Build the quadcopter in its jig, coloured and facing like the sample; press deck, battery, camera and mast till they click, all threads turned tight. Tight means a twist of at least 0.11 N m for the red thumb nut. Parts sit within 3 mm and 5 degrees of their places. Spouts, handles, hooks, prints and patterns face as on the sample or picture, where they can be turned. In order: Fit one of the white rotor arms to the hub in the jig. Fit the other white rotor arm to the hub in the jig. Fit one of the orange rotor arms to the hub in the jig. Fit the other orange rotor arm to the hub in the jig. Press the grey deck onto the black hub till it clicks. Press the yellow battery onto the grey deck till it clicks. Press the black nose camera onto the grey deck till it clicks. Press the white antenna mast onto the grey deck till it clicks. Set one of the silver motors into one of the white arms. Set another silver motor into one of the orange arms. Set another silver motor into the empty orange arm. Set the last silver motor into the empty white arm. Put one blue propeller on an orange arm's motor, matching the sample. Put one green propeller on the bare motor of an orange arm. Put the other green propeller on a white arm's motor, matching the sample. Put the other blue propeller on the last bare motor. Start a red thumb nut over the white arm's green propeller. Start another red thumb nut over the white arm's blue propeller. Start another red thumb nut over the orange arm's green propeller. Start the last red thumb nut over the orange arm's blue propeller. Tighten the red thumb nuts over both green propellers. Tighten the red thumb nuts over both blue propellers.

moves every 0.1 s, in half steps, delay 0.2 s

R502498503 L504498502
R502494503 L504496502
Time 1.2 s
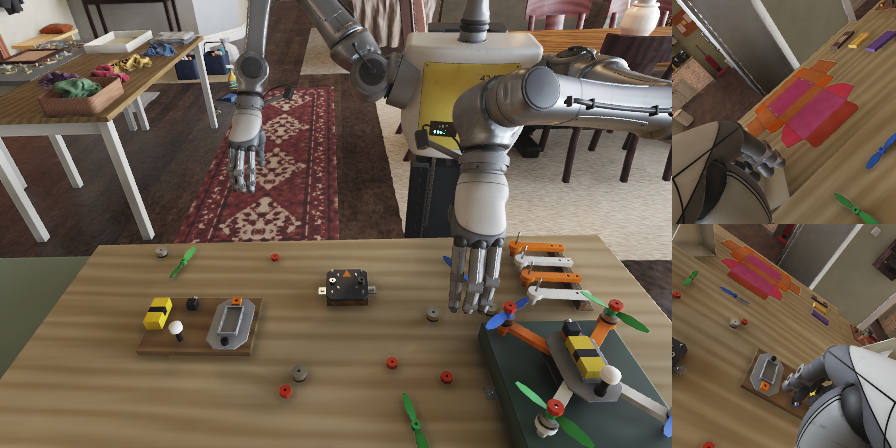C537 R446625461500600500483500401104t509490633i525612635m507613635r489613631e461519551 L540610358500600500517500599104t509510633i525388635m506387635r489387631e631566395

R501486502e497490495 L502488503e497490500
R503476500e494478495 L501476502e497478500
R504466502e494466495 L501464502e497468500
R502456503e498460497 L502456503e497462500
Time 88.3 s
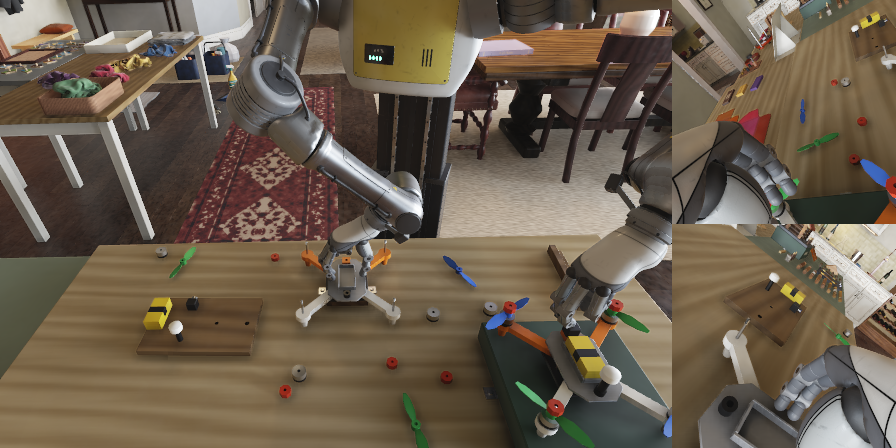C537 R499666421497600501400497499058t512511634i526585635m507585636r489544569e466561416 L588629356500600500588500548031t515473634i525426635m507426635r489456571e665524409

R404458485
R384478481
R377492479502502499500
R376496477
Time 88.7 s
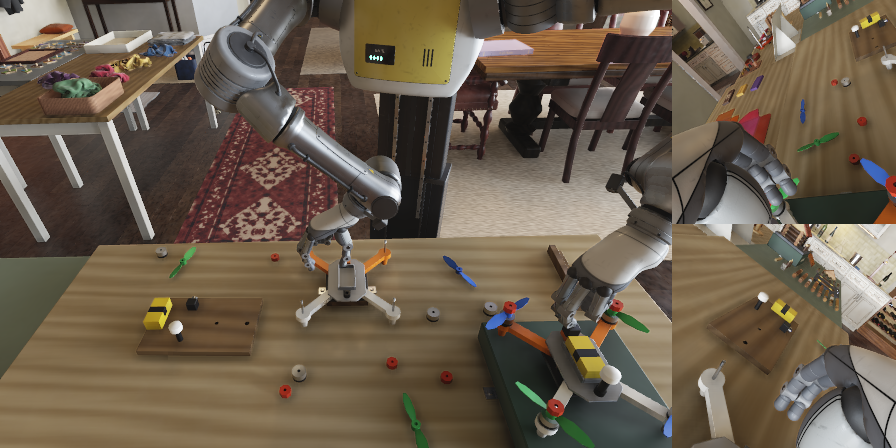C537 R482658418498600501400498499053t513516634i526585635m507585636r489544571e450549417 L588629356500600499588501548031t515473634i525426635m507426635r489456571e665524409

R379494477499500498500
R377494479
R377496479
R377496479
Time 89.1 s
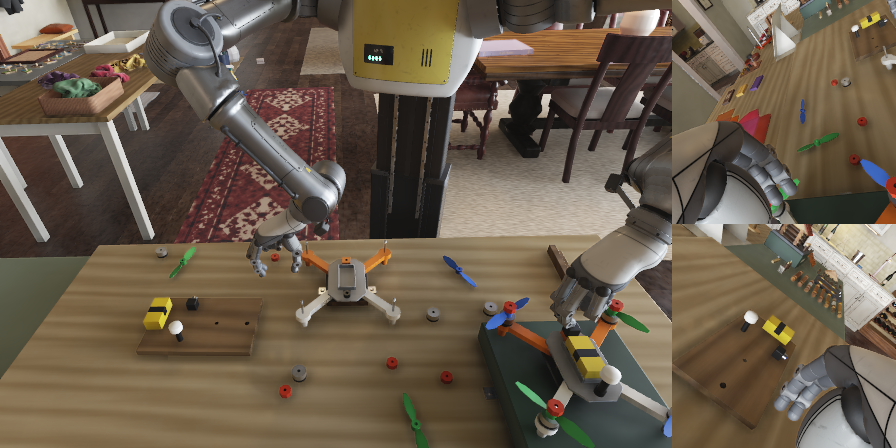C537 R455657412499600501400499499053t513516634i526585635m507585636r489544571e431541424 L588629356500600499588500548031t515473634i525426635m507426635r489456571e665523409

R377496479
R377496479499500498500
R377494479
R377494479
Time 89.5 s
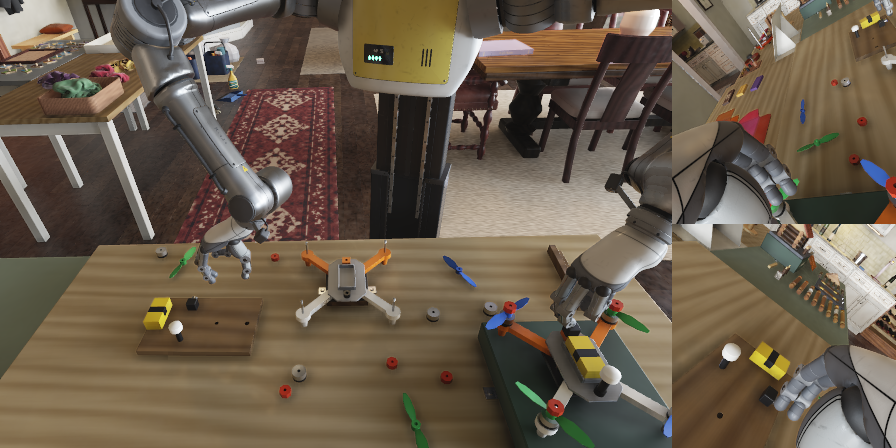C537 R429657407500600501400500499053t513516634i526585635m507585636r489544571e416536434 L588629356500600499588501548031t515473634i525426635m507426635r489456571e665523409

R379498477
R385508478499502498500e456520548
R404522485e468536537
R438538492e490544514
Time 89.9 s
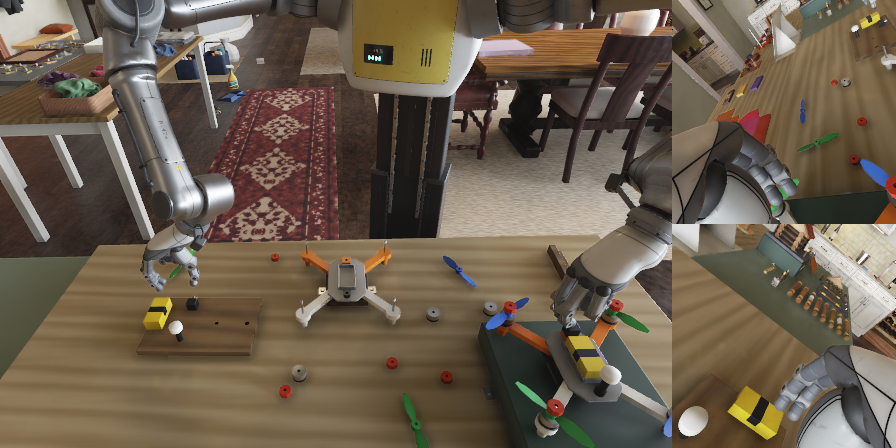C537 R406657402500600501400500499053t513516634i526585635m507585636r489544571e409534441 L588629356500600499588501548031t515473634i525426635m507426635r489456571e665523409

R473538497
R494522499
hold
hold
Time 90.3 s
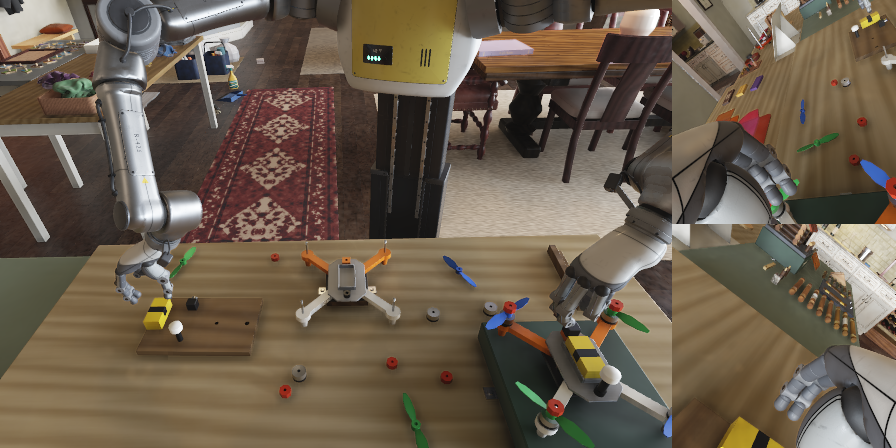C537 R394664400501600501400501500053t513516634i526585635m507585636r489544571e405542446 L588629356500600499588500548031t515473634i525426635m507426635r489456571e665523409

hold
hold
R501520502498498501500t500501500i500499500m500498500
R501540502m500499500
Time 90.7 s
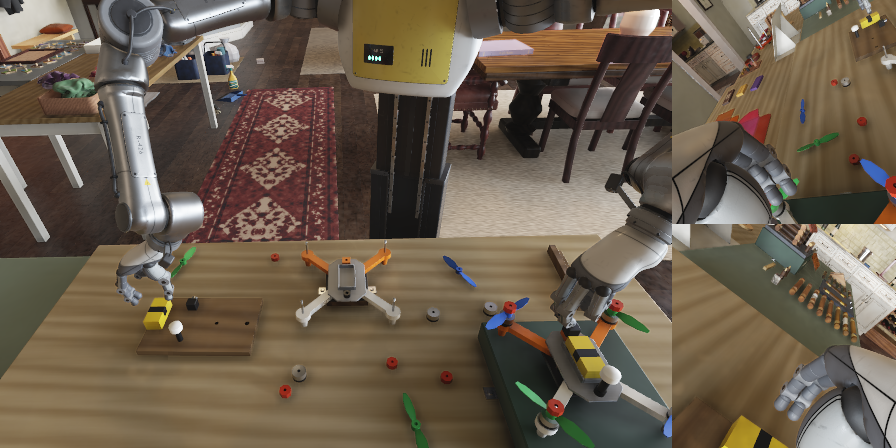C537 R394664400501600501400501500053t513516634i526585635m507585636r489544571e405542446 L588629356500600499588500548031t515473634i525426635m507426635r489456571e665523409

R501544502t500507499i500497500m500496499r500500499
R501536502t500501500i500499500m500498500r500499500
R501522504t500503500i500498500m500498500
R500506503498500501500t500499500m500501500r500500501
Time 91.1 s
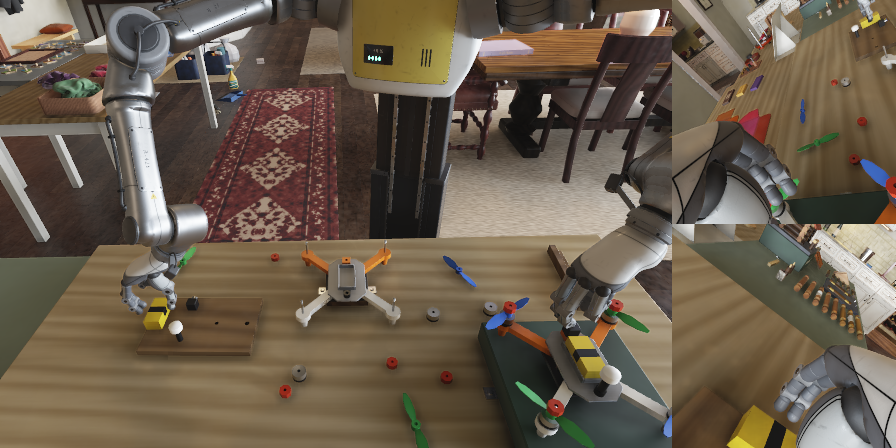C537 R395673400500600500400500499046t514520634i526583635m507582635r489544571e407549445 L588629356500600499588500548031t515473634i525426635m507426635r489456571e665523409

hold
R500498503
Rt500502500i500498500m500498500
Rt501505500i500495500m500495500
Ri500495500
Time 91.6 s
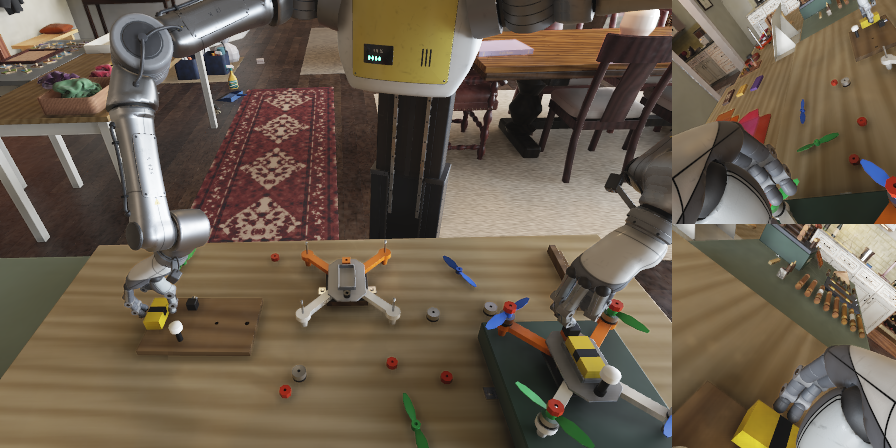C537 R394674400500600500400500499047t513519634i526582635m507583635r489543572e408550444 L588629356500600499588500548031t515473634i525426635m507426635r489456571e665523409

Rt501504500i500495500m500495500
Rt501504500i500495500m500495500
Ri500495500m500495500
Rt501504500i500495500m500495500
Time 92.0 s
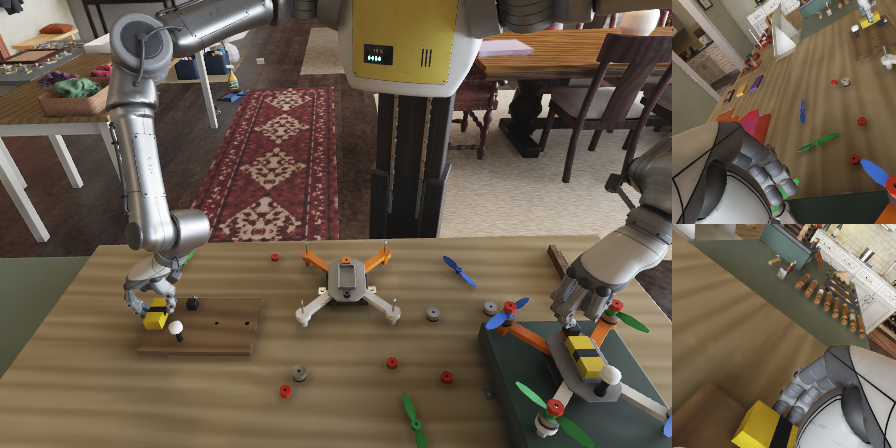C537 R394674400500600500400500499036t514525634i526576635m507577635r489543572e408550444 L588629356500600499588500548031t515473634i525426635m507426635r489456571e665523409

Rt500499500i500499500m500499500
Rt501510498i499495499m500496499r500500498
Rt502521494i499490497m499492496r500500497
R500496503t503529491i498486496m499488495r500500497
R500476503t502527491r500500497
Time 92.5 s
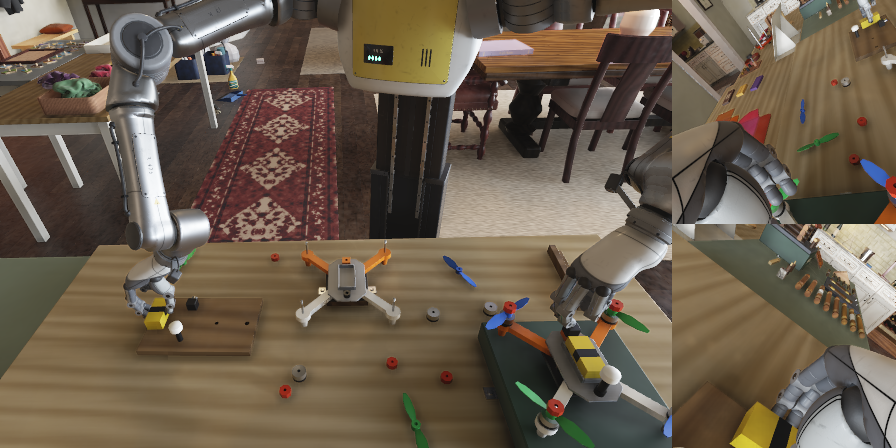C537 R394674400500600500400500499030t515526634i525572636m507573635r489544571e408550444 L588629356500600499588500548031t515473634i525426635m507426635r489456571e665523409

R502452503t503528491i498485495m500487495r500500497
R525432507t502527491r500500497
R551426513t502527491r500500497
R580446520t502528491i498486496r500501497
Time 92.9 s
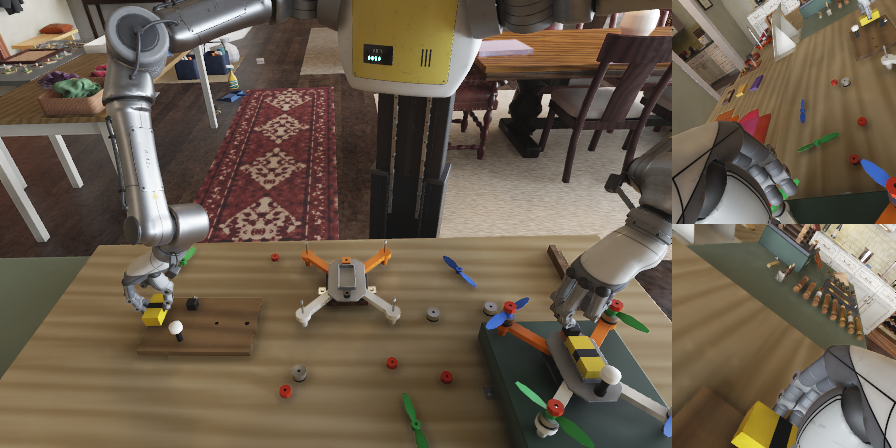C537 R395669400500600500400500499028t515528634i525572635m507572635r489544567e406546445 L588629356500600500588500548031t515473634i525426635m507426635r489456571e665523409

R602472524t502528491r500501497
R612490524t502528491r500501497
R614494523t502528491
R616494526t502528491r500501498e549514456
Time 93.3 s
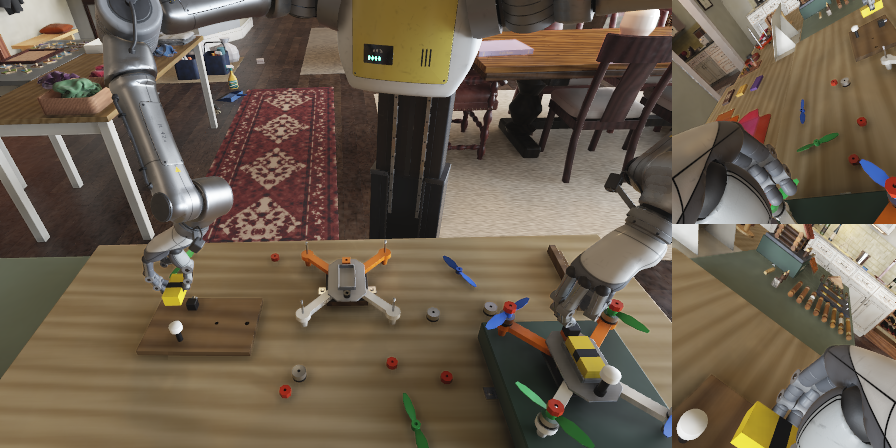C537 R413658404500600499400500499028t515528634i525572635m507572635r489545563e409537441 L588629356500600499588500548031t515473634i525426635m507426635r489456571e665523409

R614494527t502528491e552516456
R613494526t502528491r500502499e555520456
R612496527t502528491e556522458
R612494527t502527491
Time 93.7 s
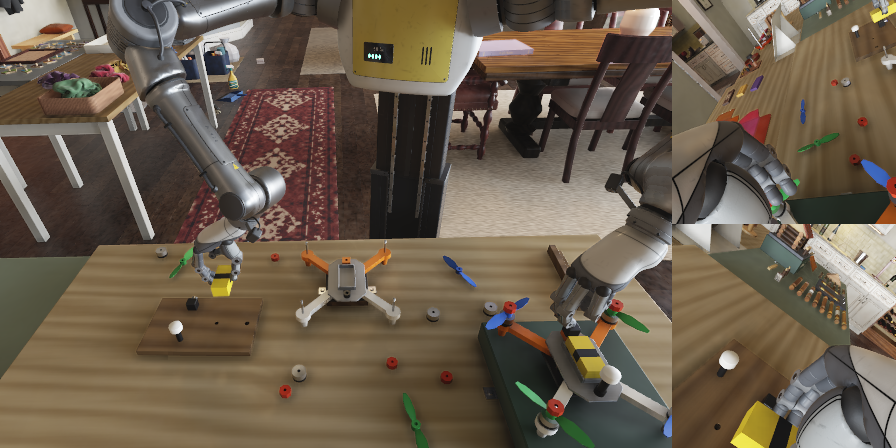C537 R438657409500600500400500499028t515528634i525572635m507572635r489546561e420540432 L588629356500600499588500548031t515473634i525426635m507426635r489456571e665523409

R612492527t502527491
R610494525t502528491
R610494525t502528491
R612494524t502528491
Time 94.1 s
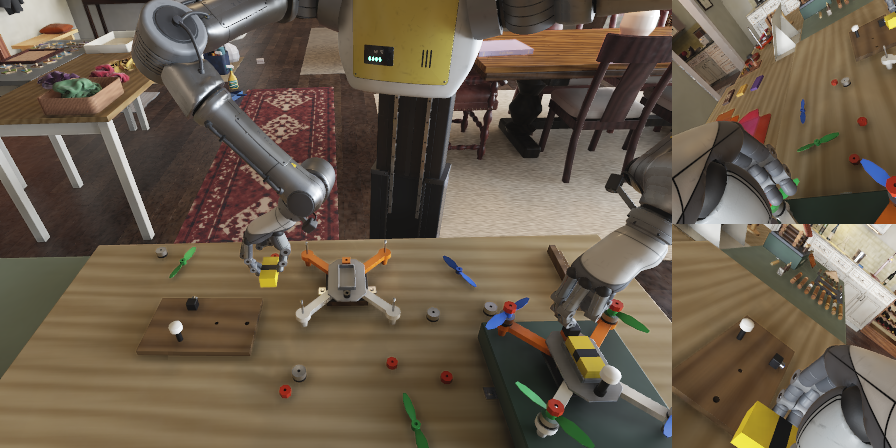C537 R463655414500600500400500499028t515528634i525572635m507572635r489547560e434546423 L588629356500600499588500548031t515473634i525426635m507426635r489456571e665524409

R612496527t502527491
R606504526t502527491
R595516524t502528491
R563530517t502528491
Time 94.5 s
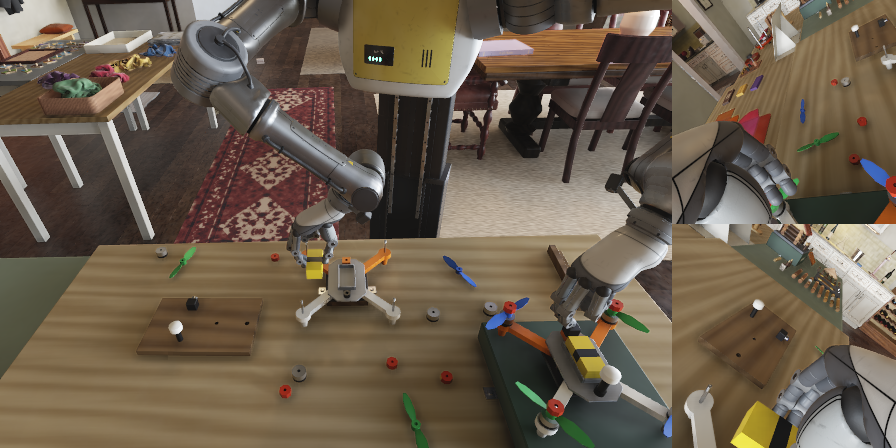C537 R487655419499600500400499499028t515528634i525572635m507572635r489547560e452553417 L588629356500600499588500548031t515473634i525426635m507426635r489456571e665524409

R531538510t502528491
R508526504t502527491
Rt501527491
Rt501528491
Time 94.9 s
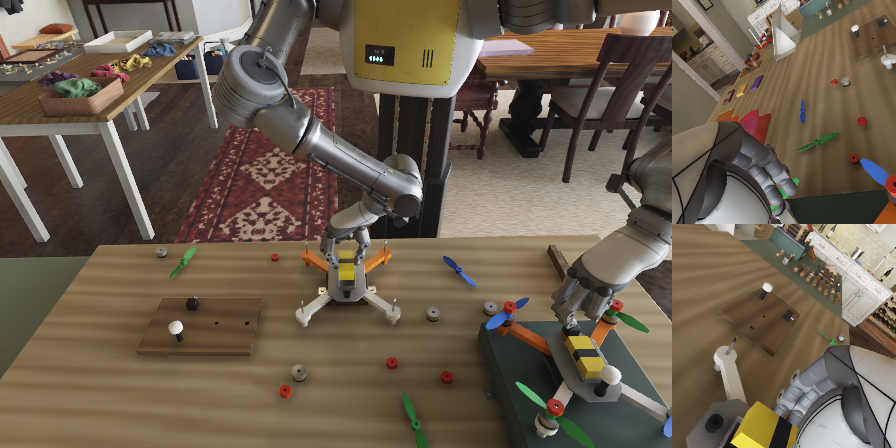C537 R499662421499600500400499499028t515528634i525572635m507572635r489547560e461561417 L588629356500600499588501548031t515473634i525426635m507426635r489456571e665524409

Rt501528491
R501498502t501528491
R498506501498502497500t501527491
R497512502496502498500t501527491
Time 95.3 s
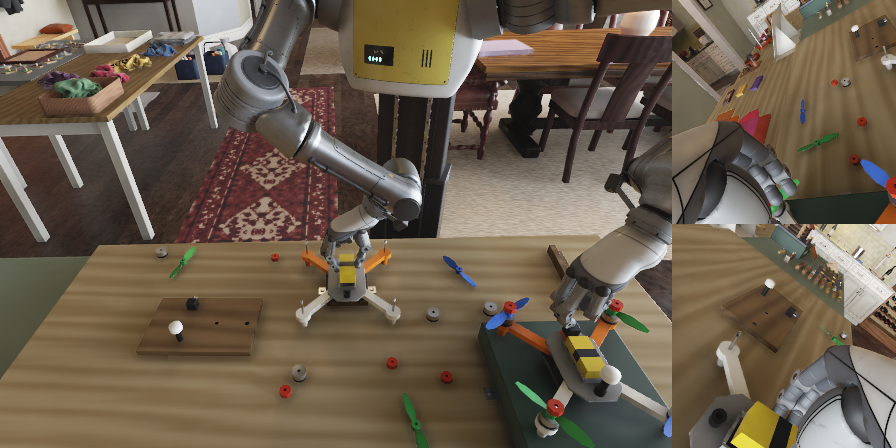C537 R499662421500600500400500499028t515528634i525572635m507572635r489547560e460561417 L588629356500600499588500548031t515473634i525426635m507426635r489456571e665524409

R497514502t501528491
R498512501499500498500t501528491i499486496
R500506503499500498500t501527491
Rt501527491
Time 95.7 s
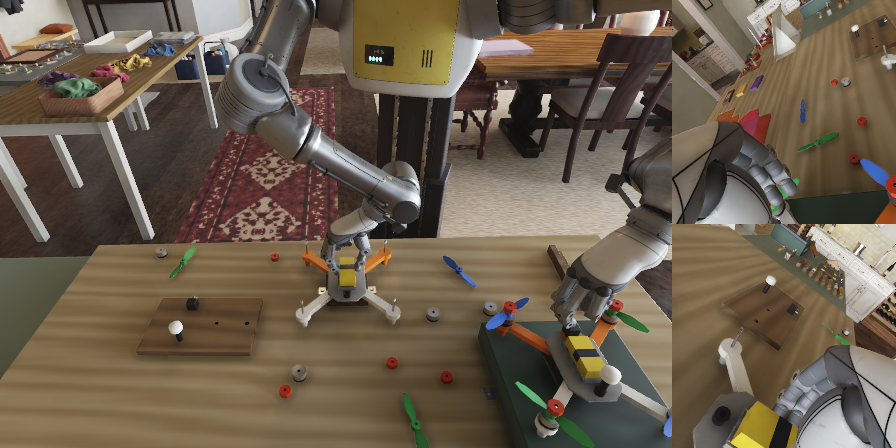C537 R499665421501600498400501500028t515528634i525572635m507572635r489547560e460563418 L588629356500600499588500548031t515473634i525426635m507426635r489456571e665524409

Rt501527491m499487496
Rt501527491
Rt502532489i498483495m499485495
R500506503t503539484i497480493m499481492
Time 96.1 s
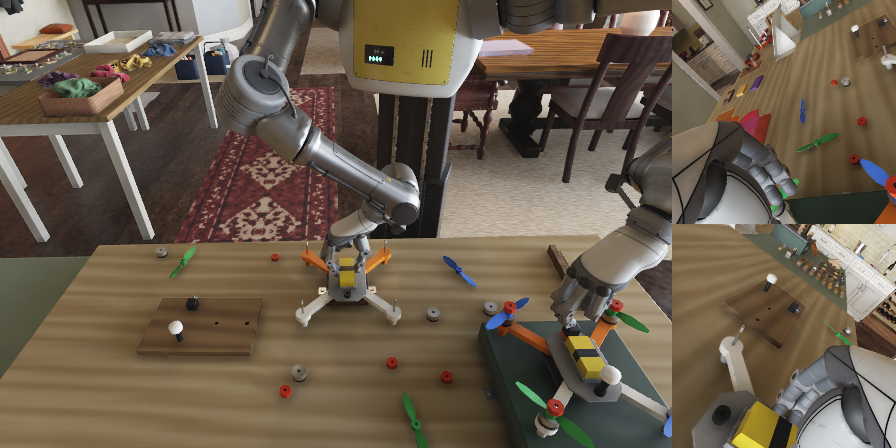C537 R499665421501600498400501500028t515528634i526572635m507572635r489547560e460563418 L588629356500600499588500548031t515473634i525426635m507426635r489456571e665524409

R500512503t503540484i497479493
R498516501t503540483
R498518501t503539483
R498520501t503540483
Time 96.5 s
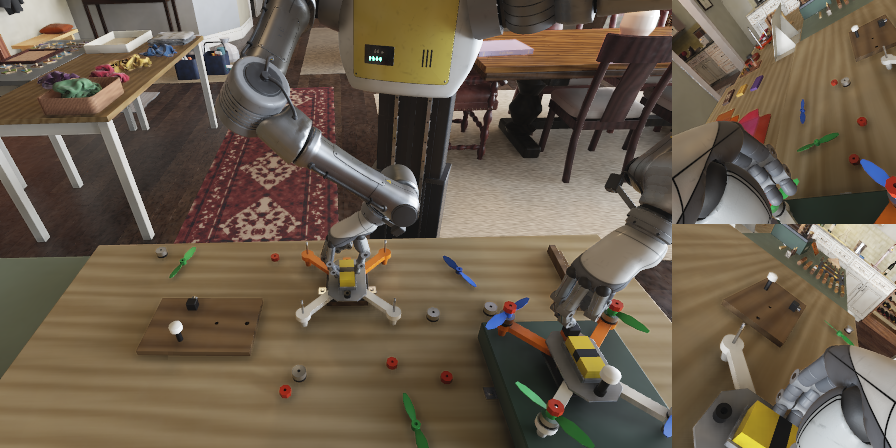C537 R499667421501600498400501500027t515528634i526572635m507572635r489547560e460564418 L588629356500600499588501548031t515473634i525426635m507426635r489456571e665524409

R498524501t505540483
R498524501t505540483
R498524501t505539484
Rt505539484
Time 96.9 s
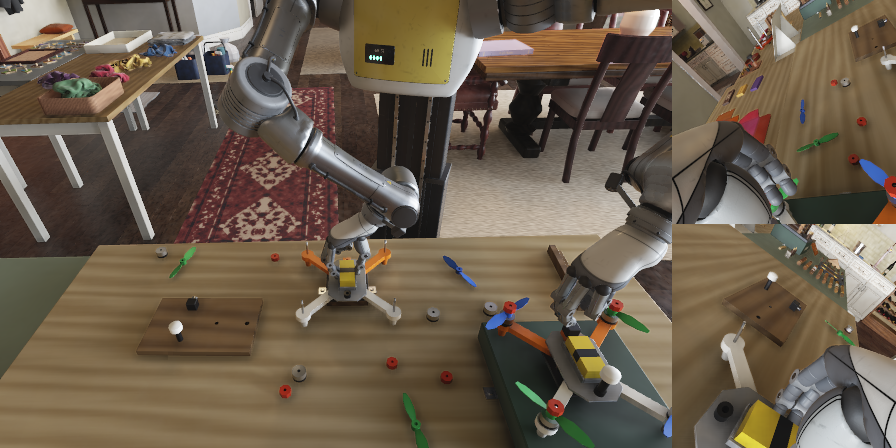C537 R499667421501600498400501500027t515529633i526572635m507572634r489547560e461564418 L588629357500600499588501548031t515473634i525426635m507426635r489456571e664524409

Rt505539484
R498522501t505540484
R498514501t505540484
R498502501t505540484
R498492501t505540483
R498486501t505540483
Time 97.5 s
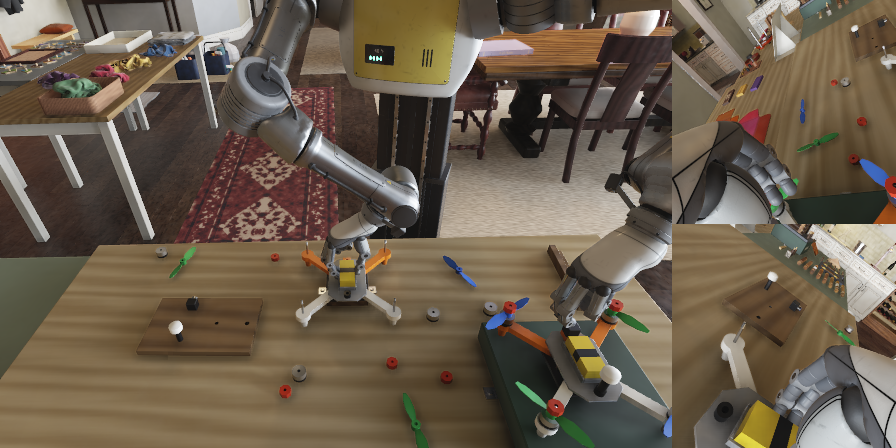C537 R499667421501600498400501500027t515528634i526572635m507572634r489547560e460564418 L588629356500600499588501548031t515473634i525426635m507426635r489456571e664524409

R500484503t505540483
Rt505540483
Rt505540483
Rt505540483m499480491
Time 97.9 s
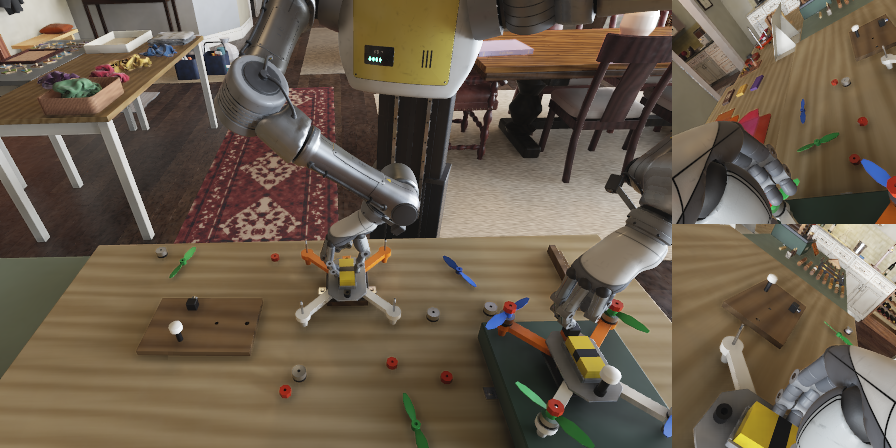C537 R499665421501600498400501500028t515528634i527572635m507572635r489547560e460563418 L588629356500600499588500548031t515473634i525426635m507426635r489456571e665524409

Rt505540483
Rt505540483
Rt505540483
Rt505540483
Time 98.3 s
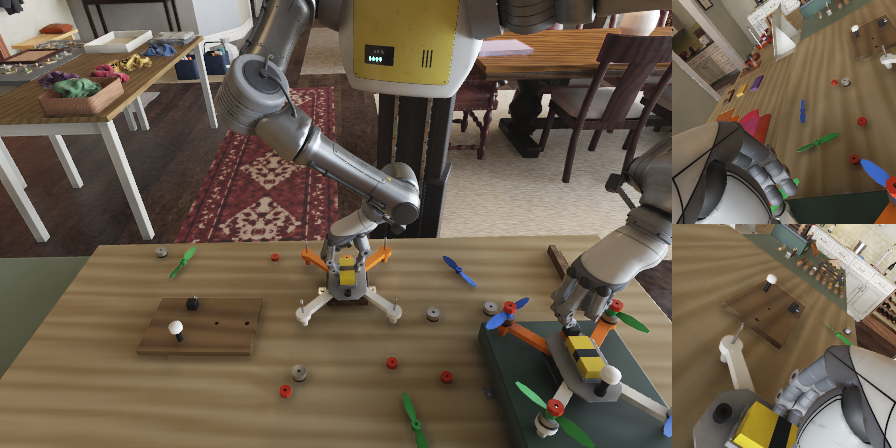C537 R499665421501600498400501500027t515528634i527572635m508572635r489547560e460563418 L588629356500600500588500548031t515473634i525426635m507426635r489456571e665524409

R500500503t505540483
R500502503t505540483
R498504501t505540483
R498506501t505540483
R500504503t505540483
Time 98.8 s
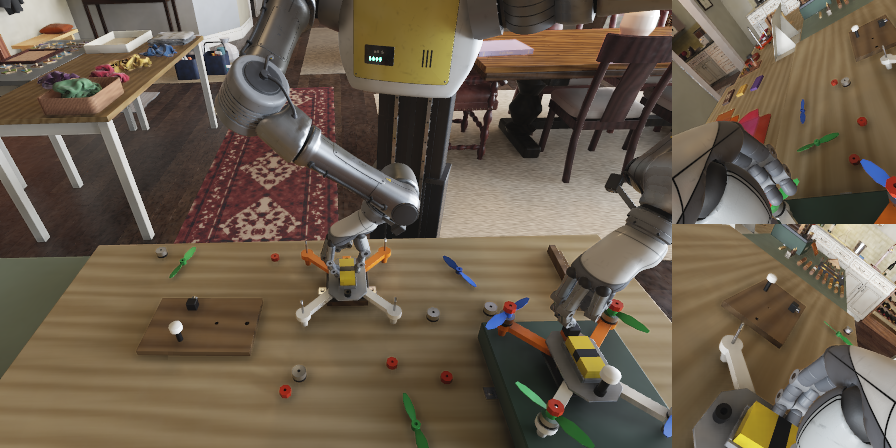C537 R499666421501600498400501500027t515528634i527572635m508572635r489547560e460563418 L588629356500600499588500548031t515473634i525426635m507426635r489456571e665524409

Rt505540483
R498500501t505540483
Rt505540483
Rt505540483
Rt502521494i498489497m498490496
Rt500501500i500499500m500499500
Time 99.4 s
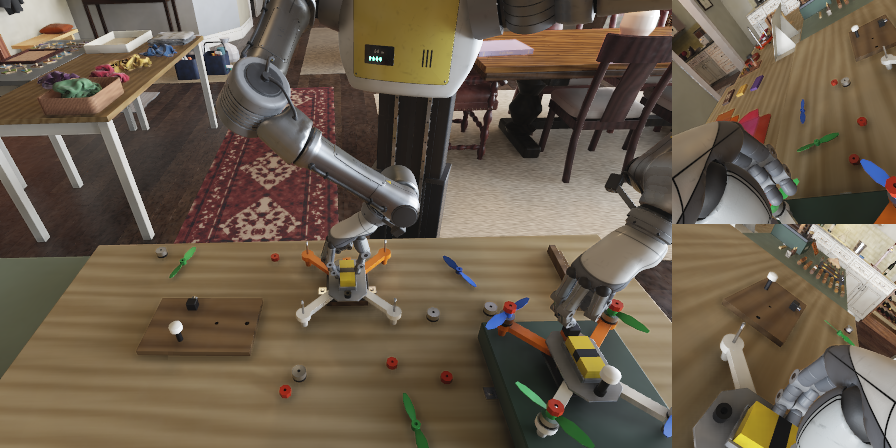C537 R499667421501600498400501500028t515528634i527572635m508572635r489547560e461564418 L588629356500600499588500548031t515473634i525426635m507426635r489456571e665524409

Rt500499500i500501500m500501500
hold
Rt500500499i500501500m500501500
Ri500501500
Rt499496500i500505500m501505500
Rt499493500i499509500m500510500r500498505
Ri499507499m499508500
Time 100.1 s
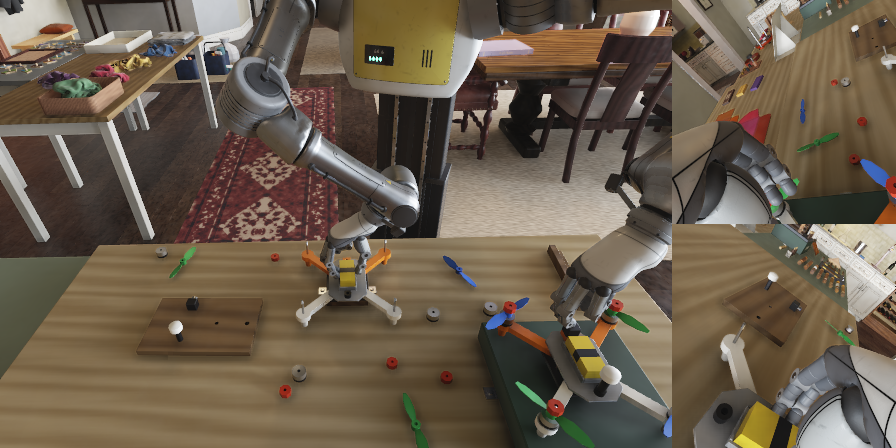C537 R499667421501600498400501500033t514525633i527574636m508574635r489547560e461564418 L588629356500600499588500548031t515473634i525426635m507426635r489456571e665524409

Rt500498500m499503500r500499506
R500488503m499499500r500499506
R500466503i500500501
R497446502r500499504
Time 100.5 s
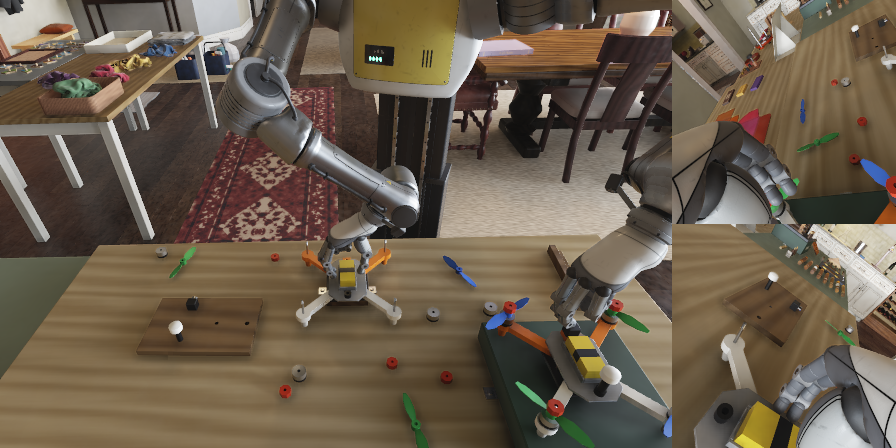C537 R499667421501600498400501500047t514519634i526582635m508582635r489545566e460563418 L588629356500600499588500548031t515473634i525426635m507426635r489456571e665524409

R492434503r500499502
R480438499
R466458497
R464480498
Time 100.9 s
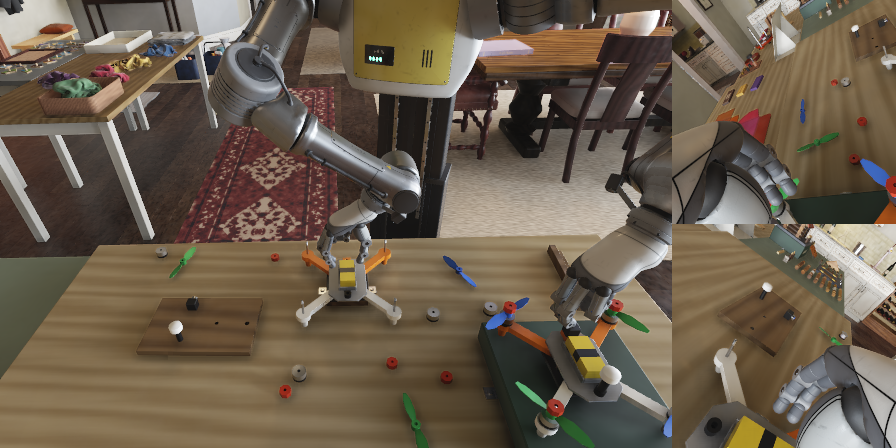C537 R498655421501600498400501500045t514520634i526582636m507581635r489544571e456554416 L588629356500600500588500548031t515473634i525426635m507426635r489456571e665524409

R481492501
hold
hold
R500500503
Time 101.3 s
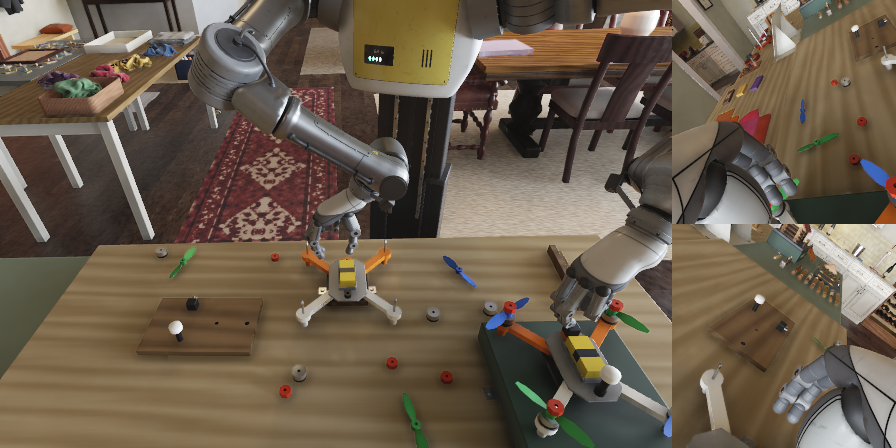C537 R493651420502600498400502500045t514520634i526581636m507581635r489543571e452551417 L588629356500600499588500548031t515473634i525426635m507426635r489456571e665524409

hold
hold
R497500502
R497500502
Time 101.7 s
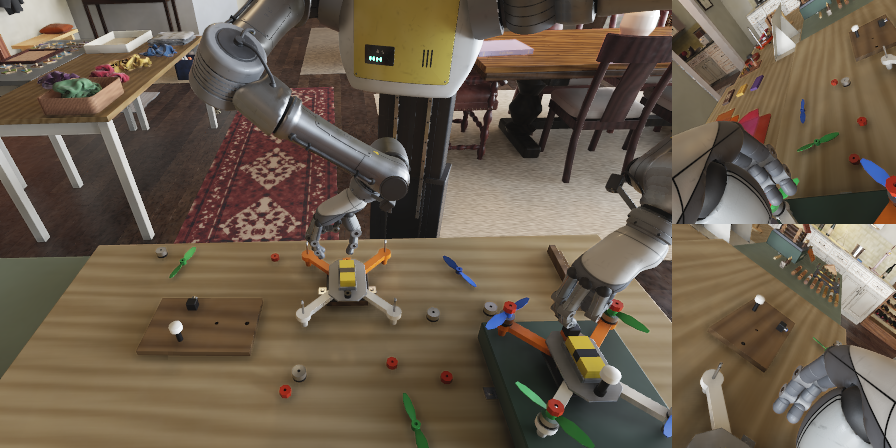C537 R493651420501600498400501500045t514520634i526581636m507581635r489543571e452551417 L588629356500600499588501548031t515473634i525426635m507426635r489456571e665524409

hold
hold
hold
Rt499497501i499504501m499495498
Rt498488502i497515502m498479486
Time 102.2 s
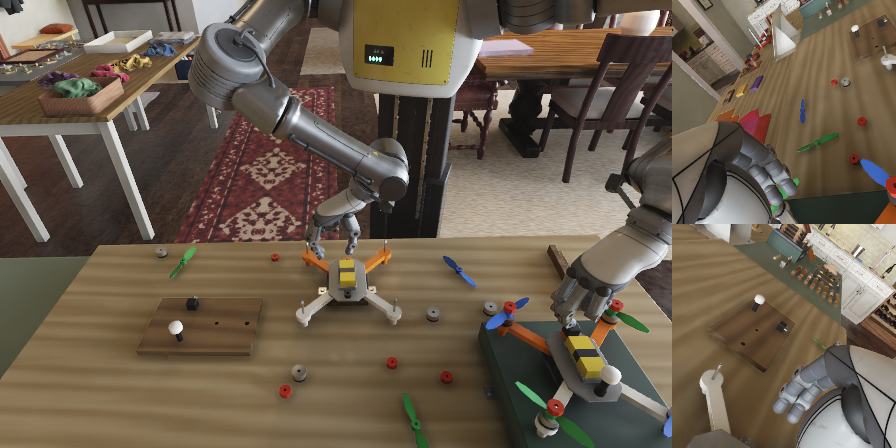C537 R493651420501600498400501500045t514520634i526581636m507581635r489543571e452551417 L588629356500600499588500548031t515473634i525426635m507426635r489456571e665524409

Rt496478501i495522500m499471469
Rt496475499i494524498m501473453
Rt497482498i493516497m502486465
hold
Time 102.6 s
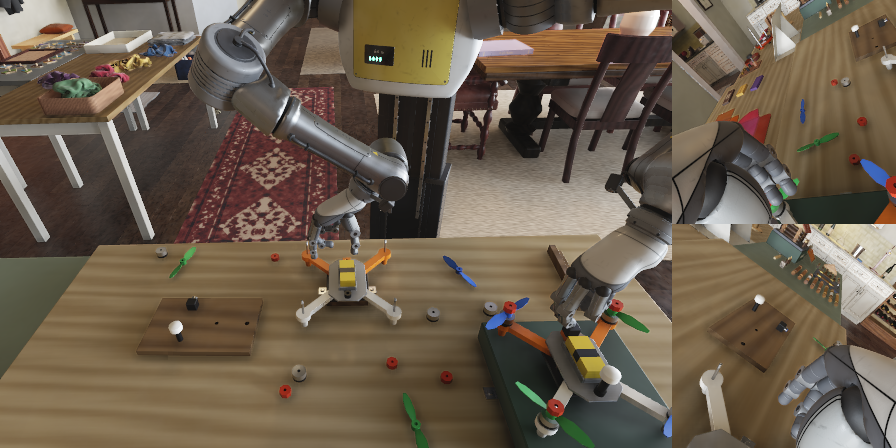C537 R493651420501600498400501500062t510499635i521604637m506551602r489543571e452551417 L588629356500600499588500548031t515473634i525426635m507426635r489456571e665524409

Rm500499493
Rm500500495
R497500502500504500500t500502500i500498500
R483500500500516500500t501506501i500495501
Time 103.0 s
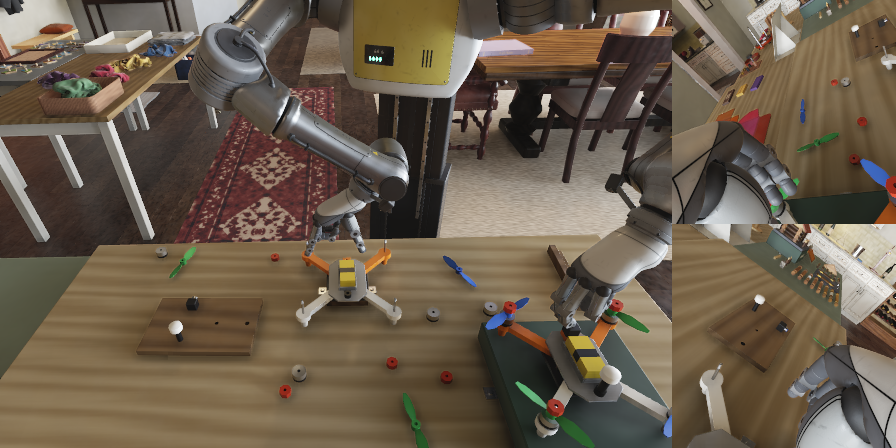C537 R493651420501600498400501500072t509490633i516610635m507546582r489543571e452551417 L588629356500600499588500548031t515473634i525426635m507426635r489456571e665524409

R469500497500532500500t501509500i500493500
R451502496500552500500t502510500i500494499
R437504493500568500500t502510500
R431504492502576499500t502510500i500494499
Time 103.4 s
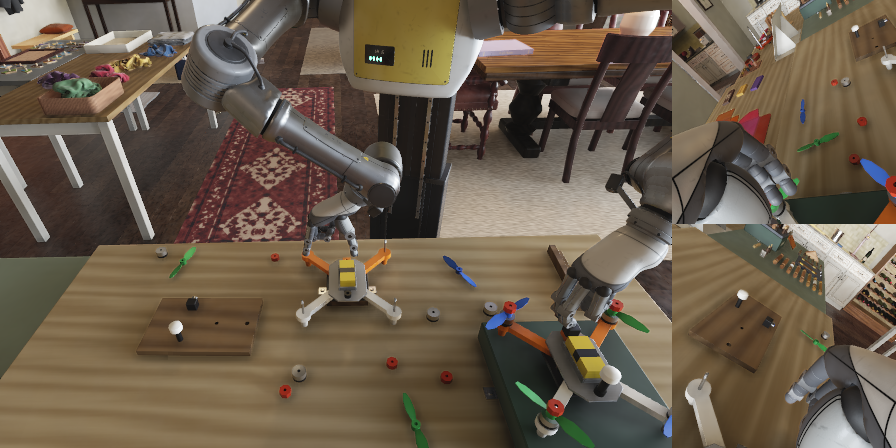C537 R487652419500600498403501524058t510500634i516600636m507547580r489543571e445552419 L588629356500600499588501548031t515473634i525426635m507426635r489456571e665524409

R430504491502578499500t502511500i500492500
R428504492500578500500t502511500i500490500
R429504493500578500500t502511500i500490500
R428504492499578498500t502510500i500489500
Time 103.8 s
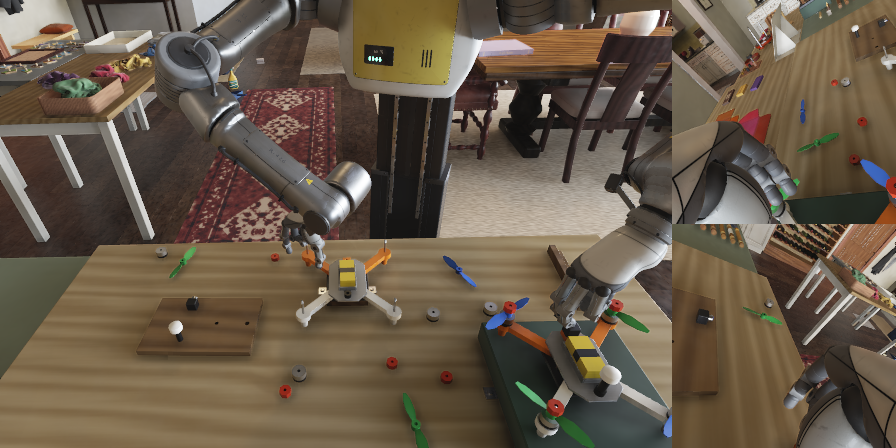C537 R472653417499600499432500573040t512513634i516591635m507547580r489543571e429556428 L588629356500600499588500548031t515473634i525426635m507426635r489456571e665524409

R428506492499578498500t501509500i500489500
R428506492499578498500t500503500i500497500
R428504492500578500500t500506499i501490498m500500499r500500499
R427504490500578500500t499496500i500498500m500501500r501500500
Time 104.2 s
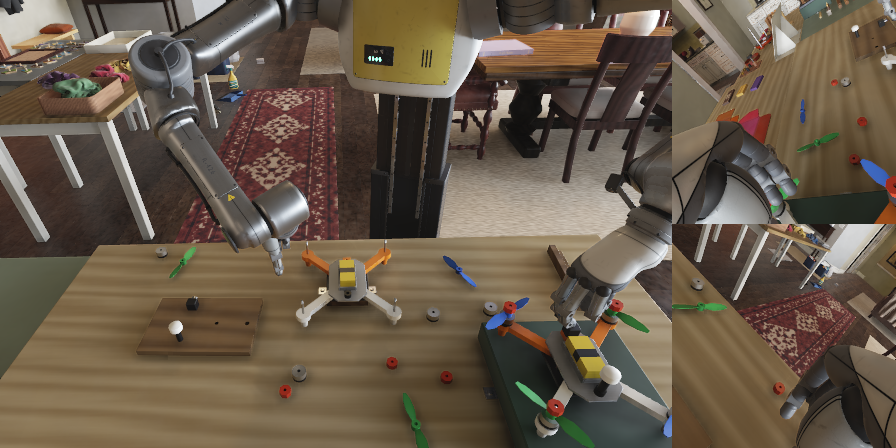C537 R456654414499600499485500599024t514523634i516579635m507547580r489543571e415559440 L588629356500600499588500548031t515473634i525426635m507426635r489456571e665524409

R428504492499578498500t500499500i500497500r500500501
R428504492499578498500t500499501i500502501r500500501
R428504492499578498500t501517497i501485497m500500498r500500498
R428506492499578498500t500501500i499499500m499500500r500500499
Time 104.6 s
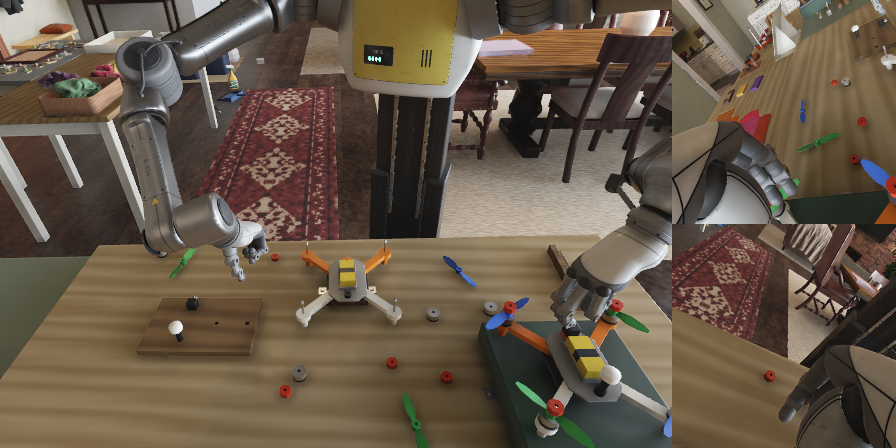C537 R441655412499600501543500590023t514522634i517577635m507547580r489543572e404562452 L588629356500600499588501548031t515473634i525426635m507426635r489456571e665524409

R431506492497578500500t500500501m500500501
R431506492497578500500r500500501
R430506491497578500500
R433514491497576500500i500501500
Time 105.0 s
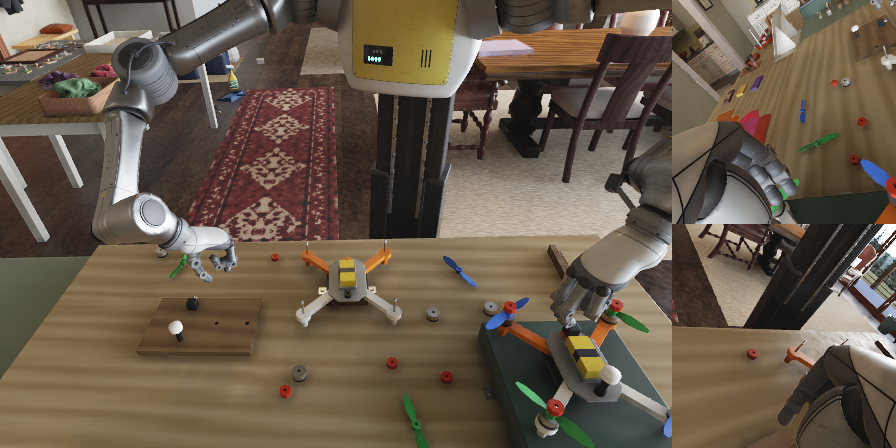C537 R425656409500600501587499550019t515526634i516575635m507547580r489543571e397565465 L588629356500600499588500548031t515473634i525426635m507426635r489456571e665524409

R437526493497570500500
R456538497498550501500
R476542497498528501500
R494530499
